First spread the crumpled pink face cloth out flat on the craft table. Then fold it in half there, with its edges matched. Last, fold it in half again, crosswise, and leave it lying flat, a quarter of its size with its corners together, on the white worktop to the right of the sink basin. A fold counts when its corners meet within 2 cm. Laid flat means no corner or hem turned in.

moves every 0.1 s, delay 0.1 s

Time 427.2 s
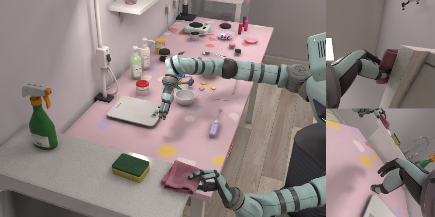C534 R504710550486597482473479406037t512515604i518564605m503564605e576691616 L523686434401496486499598481008t521476606i518448606m505462553e637700451

hold
Lt498504501
Lt498504500
Li500494499
Li499493500
Li499492500
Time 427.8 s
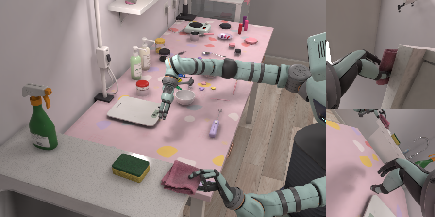C534 R504710550486597482473479406037t512515604i518564605m503564605e576691616 L523686434401496486499598478010t519476606i518444605m505462553e637700451

Lt501504501i500490501
Lt502504501i501490500
Li501492500
L503499501
hold
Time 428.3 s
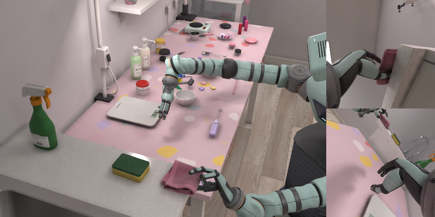C534 R504710550486597482473479406037t512515604i518564605m503564605e576691616 L523686434401496486499598478017t520476606i518431606m505462553e637700451

hold
Lt501504500
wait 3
L501497502500499493500
L499495503499498487500e508485489
L499495504498498485500e507483492
L499495504499498485500e505486495
